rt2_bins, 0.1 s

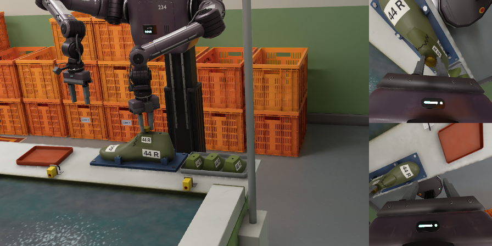R 468 -221 245, 0 0 -100, -25 -97 -1, 64. L 474 60 145, -1 -1 -100, -75 66 0, 28. Base. Camera 2093 846 825, -87 -34 -35, -33 94 -7

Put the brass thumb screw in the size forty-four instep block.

0 128 128 128 128 128 128 106 128 128 128 128 128 173 255 128 128 128
